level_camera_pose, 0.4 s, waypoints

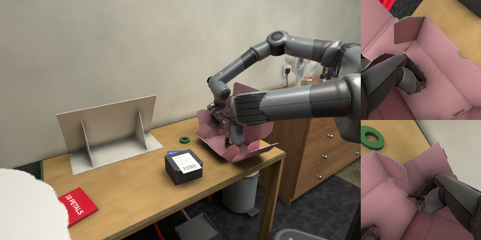R 198 526 1066, 39 91 -12, -41 29 87, 0, tips 17 36 123, 24 50 124, 6 51 122, -14 43 56. L 212 568 940, -23 80 56, -30 -60 74, 0, tips 17 -36 123, 24 -48 123, 6 -44 121, -13 -50 120. Base. Camera 592, -1 41 91, 100 3 0
R549632516539591488459529587000t500500500i500500500m500500500r500500500 L553642485477580556470440574000t500500500i500500500m500500500r500500500 B500500500

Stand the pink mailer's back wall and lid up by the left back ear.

R550634517539591487460530587000t503525490i499488494m500493498 L553638484477580555470440574000t500497499i500497501m500492504r499499501
